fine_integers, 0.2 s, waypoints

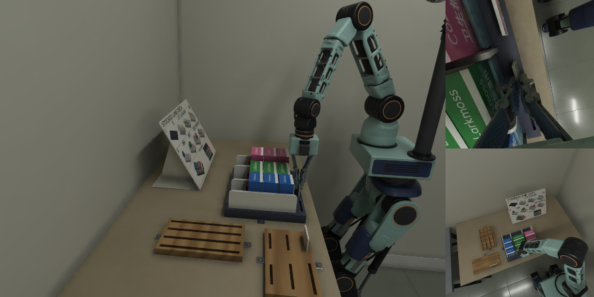R 348 204 47, -1 1 -100, -100 0 1, 4. Base. Camera 514 1277 570, 10 -93 -35, -99 -11 2
34751,20437,4739,-22147,22199,220,370,0,0,0

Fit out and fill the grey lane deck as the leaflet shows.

34749,20438,4730,-22140,22207,224,1907,9,-8,0
